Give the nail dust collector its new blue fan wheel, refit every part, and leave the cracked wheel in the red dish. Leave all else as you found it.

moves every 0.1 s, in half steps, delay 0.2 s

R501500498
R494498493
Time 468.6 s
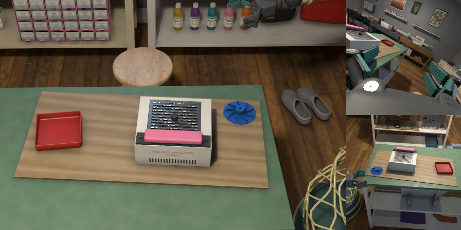C546 R566785661407508464463487592112e724795739

R485498483501502498500
R468500461502502496500
R451500439500504494500
R442498426501506492500
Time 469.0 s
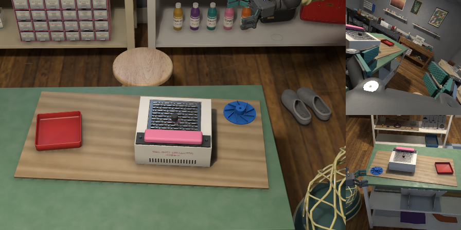C546 R562785656407509464463487592112e717793741

R439498421501508492500
R443500418502508490500
R443500416502508490500e362406484
R444500415500510489500e356416471
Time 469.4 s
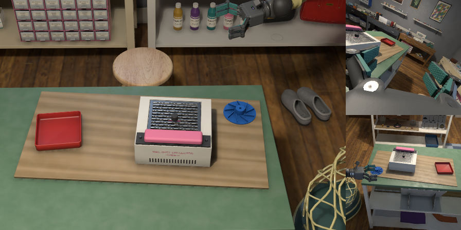C546 R549785640406516469467489594112e688774742

R446500411501510487500e354422460
R449500408502510486500e359420449
R452500407502510486500
R451500404500510485500
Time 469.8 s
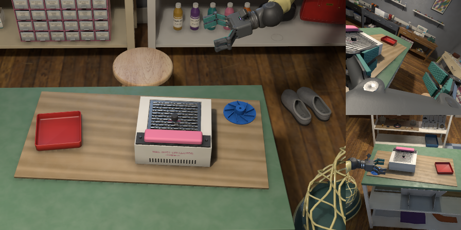C546 R535785618406526477474491596112e657756734

R453500403500510485500
R457502400502512486500
R458502396500512485500
R461500395500512485500
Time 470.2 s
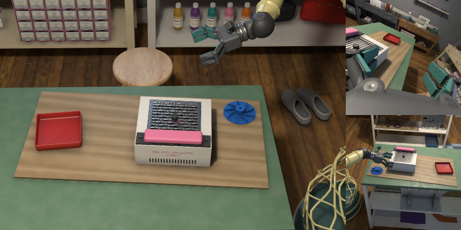C546 R525786597408537485481494598112e629740715

R464502397500512485500
R467502396499512487500
R470502395499512487500
R474504394499510487500
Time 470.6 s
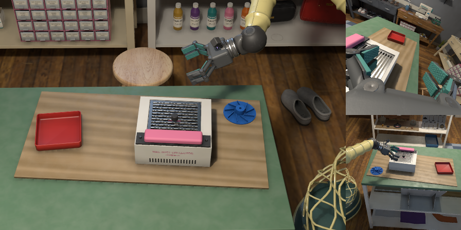C546 R518786577411546492489496599112e607729691

R477504393497510486500
R477504393498510488500
R481502393498508488500
R485504394497508490500
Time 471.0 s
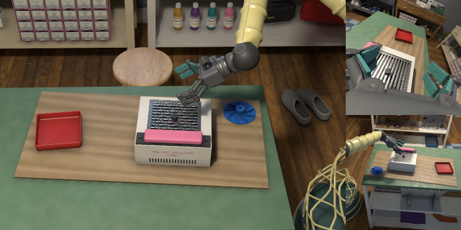C546 R512787553416555499497498600112e592723665

R487504400497508492500e459506399
R490508409499506493500
R495508433500502496500
R500504459499500497500
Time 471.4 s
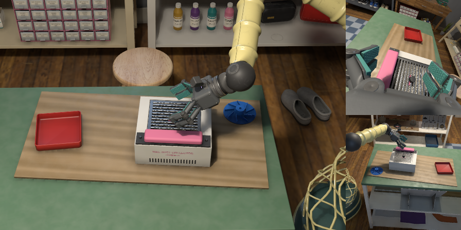C546 R508789529421561503504500600112e583724642

R500502485
R500502496
hold
hold
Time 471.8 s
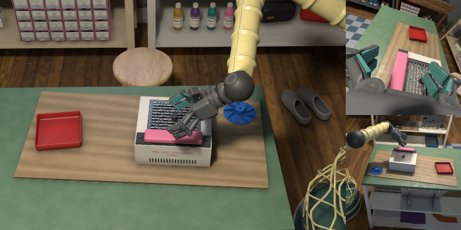C546 R508790525422562503504500600112e582724636

hold
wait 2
R499512502500500500464
R498528504500502500460
R498546504500502500460
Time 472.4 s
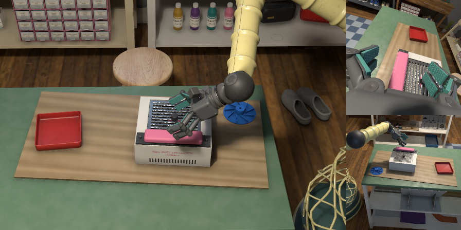C546 R508790525421562503504500600112e581725637

R499556502500500500474
R500550500
R499540502
R500526500
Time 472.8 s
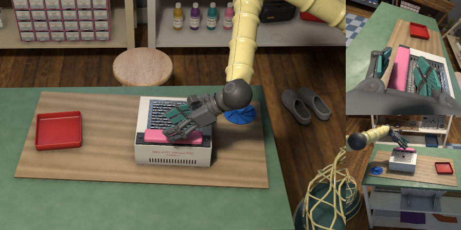C546 R508800526422562503504500600066e579730636

R500514500
R500506500
hold
R502500501500500500468
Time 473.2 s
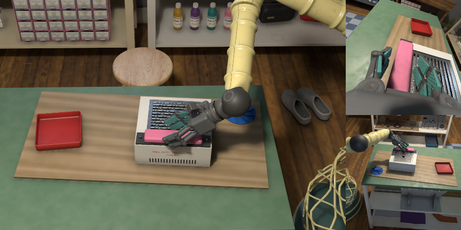C546 R508806526422562503504500600066e578732635

hold
hold
hold
hold
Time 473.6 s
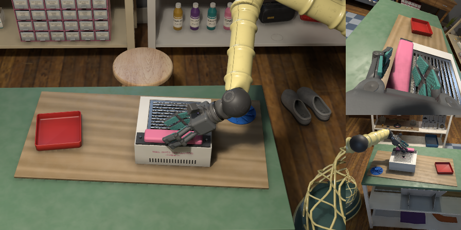C546 R508806526422562503504500600045e578732636

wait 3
R500492500
R501484498
R501474498
R502470494
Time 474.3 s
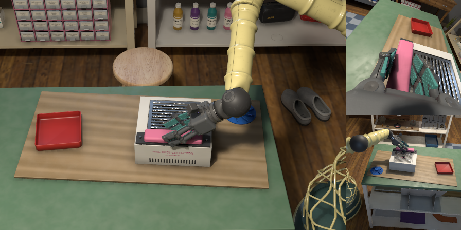C546 R508805526422562503504500600045e578731636

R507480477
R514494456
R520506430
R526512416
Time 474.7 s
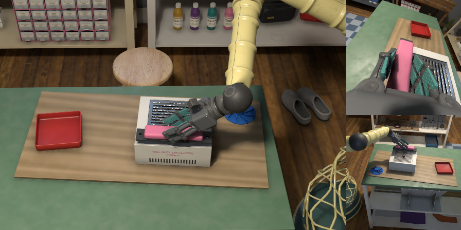C546 R509800521422562503504500600045e579729632

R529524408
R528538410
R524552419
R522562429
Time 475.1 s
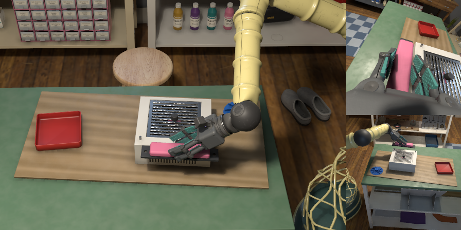C546 R515806502422562504505500600045e576732613

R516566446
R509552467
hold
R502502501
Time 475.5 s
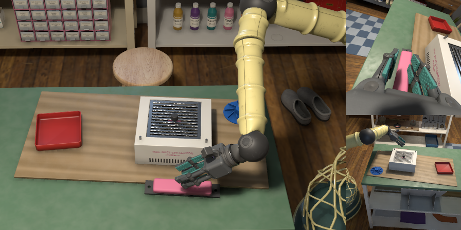C546 R518818490422562504505500600034e573740599

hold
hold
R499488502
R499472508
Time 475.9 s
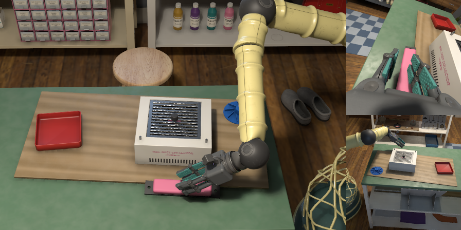C546 R519819489422562504504500600034e573740599

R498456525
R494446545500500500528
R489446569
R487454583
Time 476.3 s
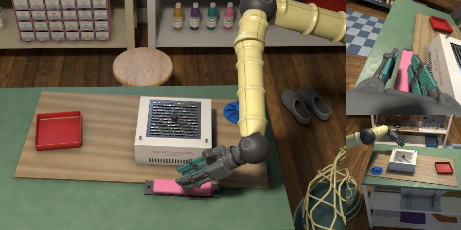C546 R518812493421562503504500600034e575735606

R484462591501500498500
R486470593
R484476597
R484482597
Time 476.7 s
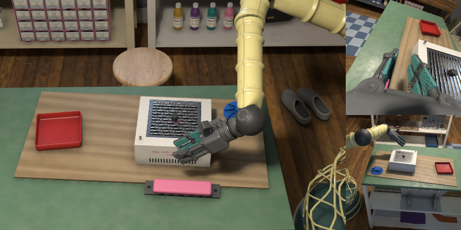C546 R515802515422562503504500600037e578729626

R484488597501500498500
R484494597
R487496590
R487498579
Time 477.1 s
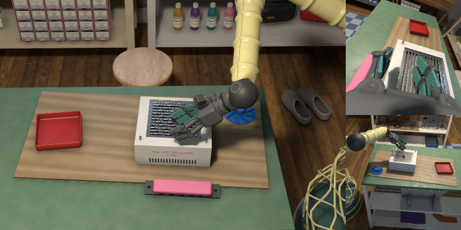C546 R512799534422563503504500600062e583727647

R490498556
R495500533
R498500514
hold
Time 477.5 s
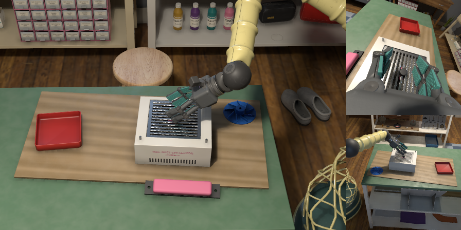C546 R510799549422563503504500600062e587728658

hold
hold
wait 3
R503512499500500500480
R503524499
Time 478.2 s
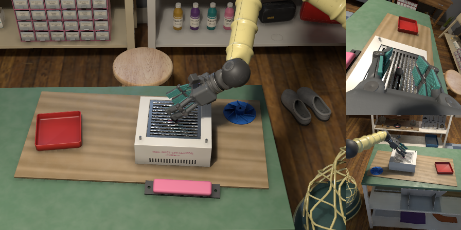C546 R509799550422563503504500600062e587728659

R503532499
R501532498
R501524498
R500516500
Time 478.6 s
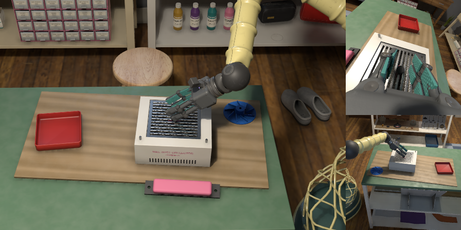C546 R510804550422563503504500600042e585731658

hold
hold
R503498499500500500471
hold
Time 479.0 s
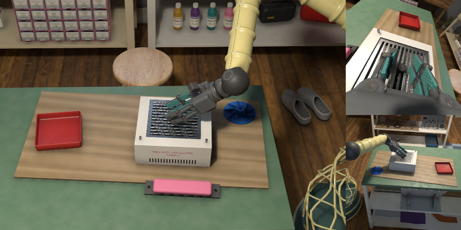C546 R510807550422563503504500600042e585732658

R500500500
hold
hold
hold
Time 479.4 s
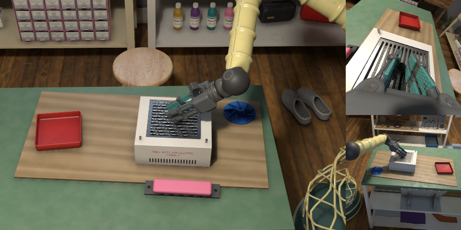C546 R510807550422563503504500600021e585732658

R500494500
R500486500
R504472500
R512462496
R531460493
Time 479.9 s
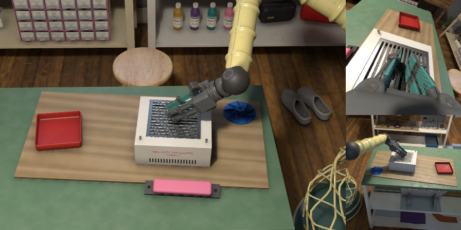C546 R510804550422563503504500600021e586730658

R554460490
R575468485
R589476482
R599486480e507478492
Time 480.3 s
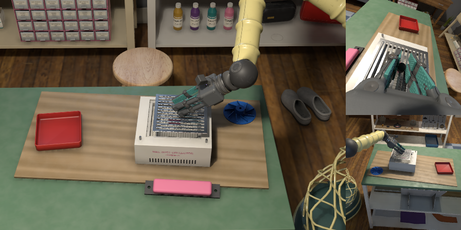C546 R519797548422563503504500600021e589724659

R603492480e505480487
R602498479e505476478
R600500478
R586504481
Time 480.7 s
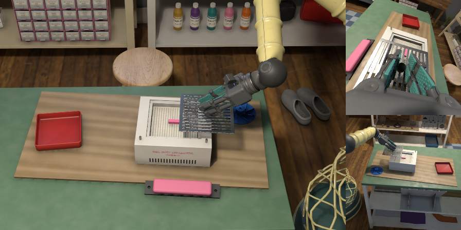C546 R541794544422562503504500600021e591719656

R566506486
R550526488499500497500
R539550490
R528572494500500500500
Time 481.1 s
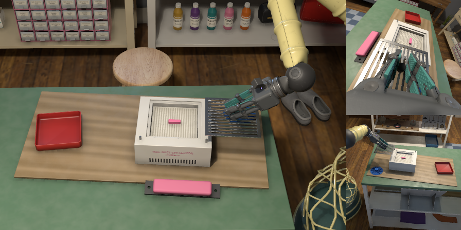C546 R558795541422563503504500600021e590716650

R523584496
R517584496
R510576497
R505564498
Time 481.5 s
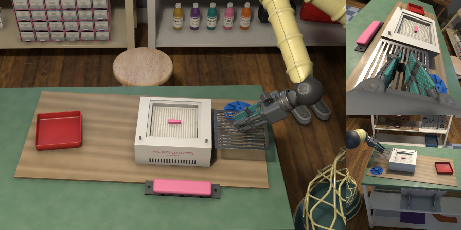C546 R564811540422563503504500600021e583724643

R504554500
R503542499
R500534500
R500522500
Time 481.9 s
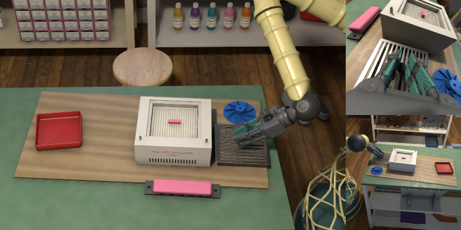C546 R565825539422563503504500600021e579732638

R502512501
R503506499
hold
hold
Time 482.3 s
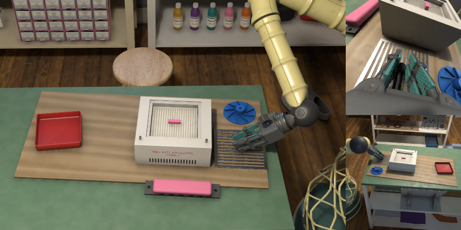C546 R565829539422562503504500600021e578734637

R500504500
R500502500501500498521
hold
hold
hold
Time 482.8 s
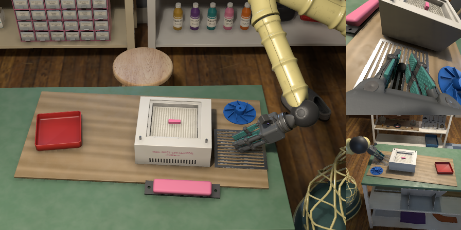C546 R565829539422563503504500600041e578734637

R502496501
R501486498
R500472500
R496452500
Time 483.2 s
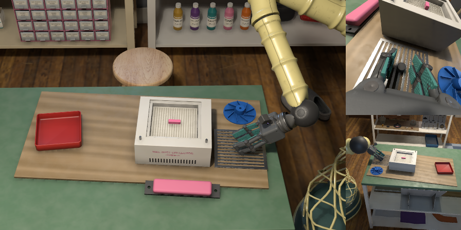C546 R565827539422563503504500600042e578733638

R486436503498500499503
R463428506500500500503
R441432513
R422444516
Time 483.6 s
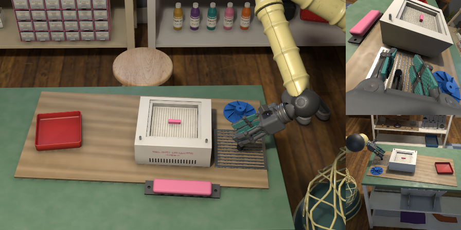C546 R561815540422563503504500600045e583725644

R411456518
R402468518
R399478519
R399488519
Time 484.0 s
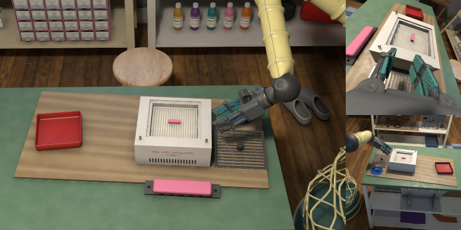C546 R541805544423563503504500600045e587723653

R399494519
R406498520
R415500517
R439500512
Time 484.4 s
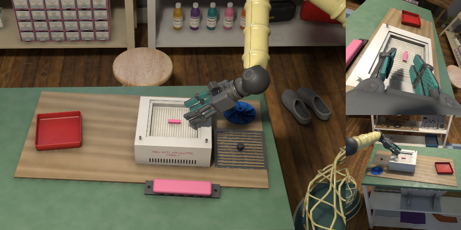C546 R517803549423563503504500600045e587726657

R464500505
R484500502
hold
hold
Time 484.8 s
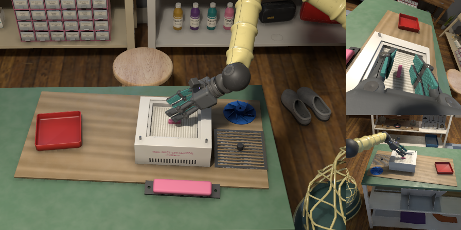C546 R510803550423563503504500600045e587728658

hold
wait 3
R501512498500500500489
R498526499
R498532499
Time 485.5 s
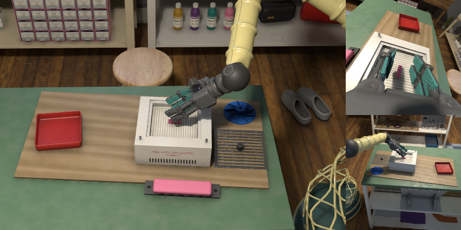C546 R510804550422563503504500600042e586728658

R500530500
R501524498
R501516498
R500508500
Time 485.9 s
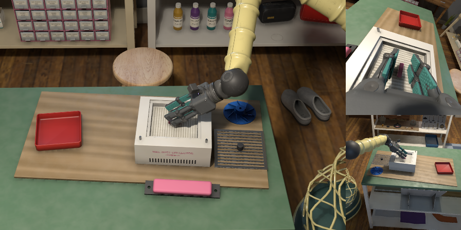C546 R510810550422563503504500600034e584732657

hold
hold
R500500500500500500466
hold
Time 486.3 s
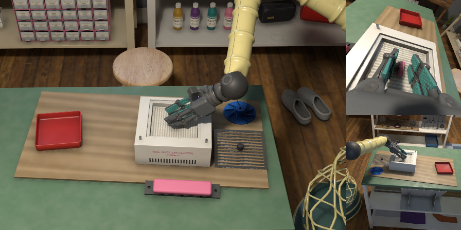C546 R510812550422563503504500600034e584732657

hold
hold
hold
hold
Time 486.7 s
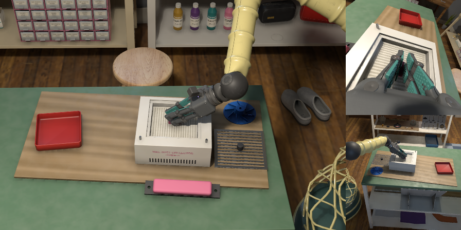C546 R510812550422563503504500600011e584732657

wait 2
R501492498
R501482498
R503470499
R500460500
R497460503
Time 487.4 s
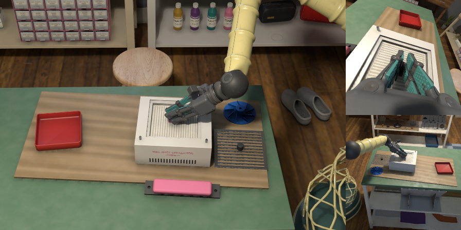C546 R510808550422563503504500600011e585730657

R490464509
R469472524
R448480542e508510529
R432488554
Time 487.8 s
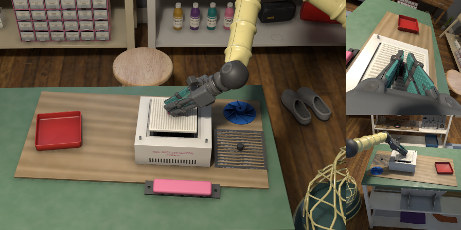C546 R505800554422563503504500600011e588727659

R422492563
R419492566
R416494567
R416496567
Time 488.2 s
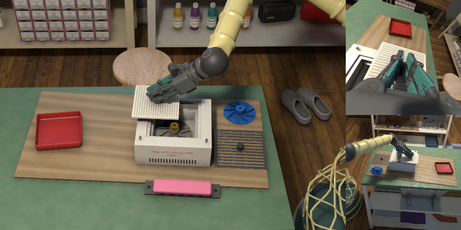C546 R490798566423563503504500600011e589731667

R419498566
R422500563
R426500560
R439506549
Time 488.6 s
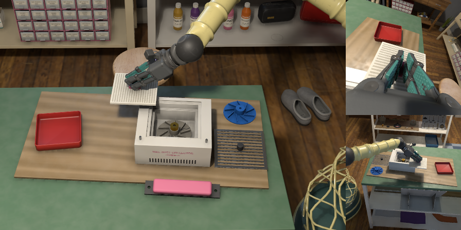C546 R472798581423563503504500600011e590735671

R453518537
R464546529
R470570525
R478578517
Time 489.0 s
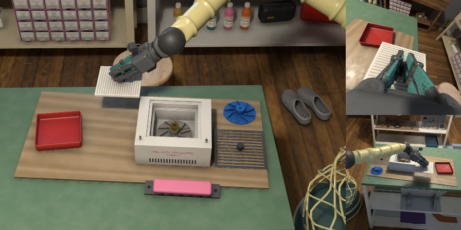C546 R459806591422563503504500600011e588740671

R486574507
R494564504e487540499
R497554503e489536500
R499546502
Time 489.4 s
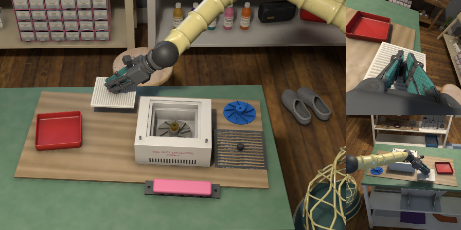C546 R457820593422563503504500600011e585749671

R500534500
R501524498
R500512500
R502504501
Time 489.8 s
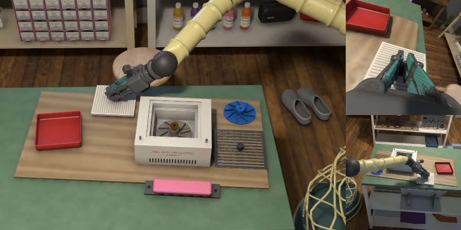C546 R456828593422563503504500600011e583754671

hold
R501500498
hold
hold
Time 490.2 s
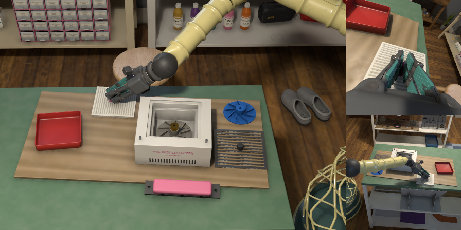C546 R457829593422563503504500600011e583754671

R500502500
hold
hold
R500504500500500500523
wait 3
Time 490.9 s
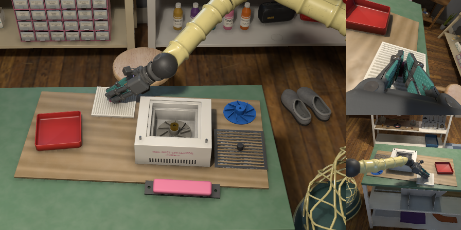C546 R457829593422563503504500600034e583754671

R500494500
R500482500
R503460497500506496500
R509440495499516491500
